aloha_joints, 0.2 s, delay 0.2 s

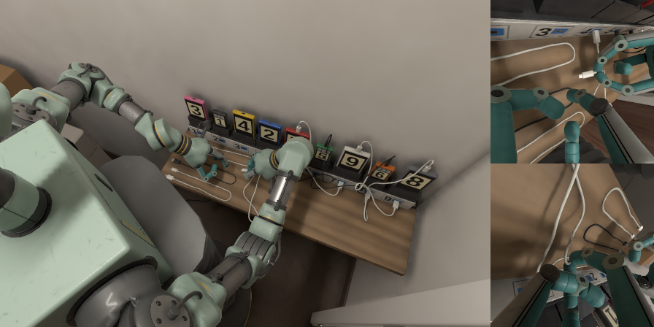R joints 31 -4 -22 79 97 -137 -30, 439 52 843, -27 52 -81, -37 72 59, 13, tips 0 28 99, 7 1 140, -8 1 141. L joints 41 54 -87 131 27 -58 -114, 389 121 859, 50 -47 -73, 53 -50 68, 10, tips 0 0 147, 16 -10 108, -17 -10 109. Torso joints 449. Base. Camera 169 -295 1705, 28 39 -88, 75 -66 -5
[0.710, 0.938, -1.512, 2.284, 0.473, -1.016, -1.996, 0.07, 0.000, 0.000, 0.147, 0.016, -0.010, 0.108, -0.017, -0.010, 0.109, 0.534, -0.077, -0.381, 1.374, 1.698, -2.391, -0.526, 0.09, 0.000, 0.028, 0.099, 0.007, 0.001, 0.140, -0.008, 0.001, 0.141, 0.449, 0.000, 0.000, 0.000]

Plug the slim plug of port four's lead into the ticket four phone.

[0.710, 0.939, -1.512, 2.284, 0.473, -1.015, -1.996, 0.07, 0.000, 0.000, 0.147, 0.016, -0.010, 0.109, -0.017, -0.010, 0.108, 0.537, -0.072, -0.388, 1.383, 1.716, -2.398, -0.508, 0.00, 0.000, 0.027, 0.100, -0.005, -0.002, 0.134, 0.004, 0.000, 0.134, 0.449, 0.000, 0.000, 0.000]
